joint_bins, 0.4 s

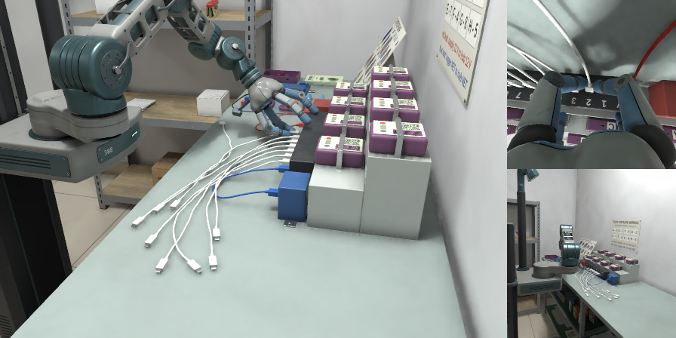R joints 26 -105 55 83 51 27 3, 526 320 851, 69 -9 -71, 53 74 41, 89, tips 0 -24 157, 16 0 156, 0 84 157, -87 0 157. Torso joints 576. Base. Camera 743 -795 1276, -26 86 -44, 96 28 -1

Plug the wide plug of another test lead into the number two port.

128 129 128 128 128 128 128 118 128 128 128 131 129 130 128 125 129 128 128 128 128 128 128 128
